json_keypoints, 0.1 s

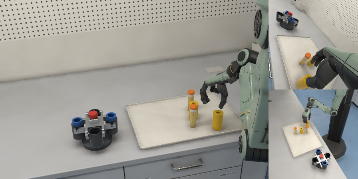R 368 -300 1049, 1 0 -100, 99 -11 1, 54, tips 19 20 149, 31 93 150, 8 92 150, -13 48 79. Base. Camera -63 707 1686, 59 -66 -46, -77 -63 -7
{"arm": {"points": [366.8, -299.9, 1168.6, 331.4, -295.7, 1048.2, 404.8, -303.5, 1049.0], "thumb": [19.3, 19.7, 148.7], "index": [30.7, 92.8, 150.4], "middle": [7.9, 92.4, 150.1], "ring": [-13.4, 48.5, 79.4]}, "base": [0.0, 0.0, 0.000]}

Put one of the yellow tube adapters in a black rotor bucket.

{"arm": {"points": [350.1, -316.1, 1151.5, 314.0, -312.1, 1031.4, 387.0, -320.5, 1031.7], "thumb": [19.2, 19.9, 148.7], "index": [30.8, 92.7, 150.4], "middle": [7.8, 92.4, 150.2], "ring": [-13.4, 48.2, 79.3]}}
